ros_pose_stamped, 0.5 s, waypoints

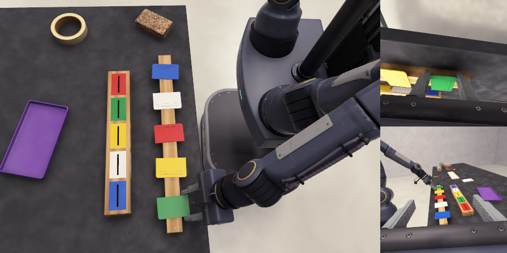R 441 -151 226, 4 100 -7, 100 -4 -3, 110. L 363 428 31, 54 5 -84, -10 99 -1, 49. Camera 410 533 764, -7 -38 -92, -100 2 6
right_pose: {position: {x: 0.4412, y: -0.1513, z: 0.2258}, orientation: {x: -0.533, y: -0.500, z: -0.485, w: 0.480}}
right_gripper: {position: 0.1100}
left_pose: {position: {x: 0.3631, y: 0.4281, z: 0.0314}, orientation: {x: -0.051, y: 0.958, z: 0.011, w: 0.282}}
left_gripper: {position: 0.0488}

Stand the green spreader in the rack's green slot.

right_pose: {position: {x: 0.4409, y: -0.1511, z: 0.2259}, orientation: {x: -0.533, y: -0.501, z: -0.485, w: 0.479}}
left_pose: {position: {x: 0.3755, y: 0.4039, z: 0.0777}, orientation: {x: 0.092, y: 0.956, z: 0.052, w: 0.274}}
left_gripper: {position: 0.0429}
